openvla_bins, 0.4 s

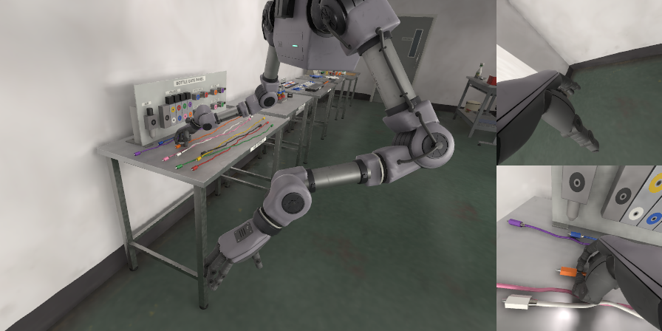R -353 -97 1353, -24 96 15, -76 -28 58, 0, tips 16 37 107, 22 55 107, 5 44 68, -11 40 60, -27 38 55. L -31 236 598, -6 89 44, 97 -6 24, 96, tips 15 12 123, 26 -105 124, 5 -106 125, -16 -106 122, -40 -102 103. Base. Camera 542, 5 -89 -45

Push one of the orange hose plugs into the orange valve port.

136 101 124 121 209 175 1 128 129 129 128 127 129 128 128 126 128 129 126 128 129 126 128 128 128 128 128 128 255 128 128 128 128 128 128 128 128 128 128 128 128 128 128 128 128 128 128
